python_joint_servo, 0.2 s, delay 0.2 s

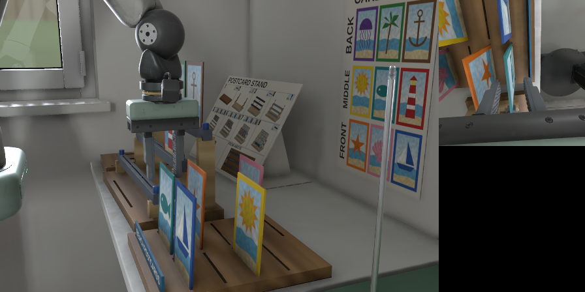R joints 34 22 -7 114 4 43 46, 384 -295 149, 0 0 -100, -100 0 0, 35. Torso joints 461. Base. Camera 226 -974 348, 35 91 -22, 93 -35 0
arm.servo_j([0.601, 0.391, -0.129, 1.997, 0.072, 0.758, 0.801])
arm.gripper.move(0.035)
torso.move(0.461)
base.move(0.000, 0.000, 0.000)

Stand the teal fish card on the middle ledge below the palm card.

arm.gripper.move(0.000)
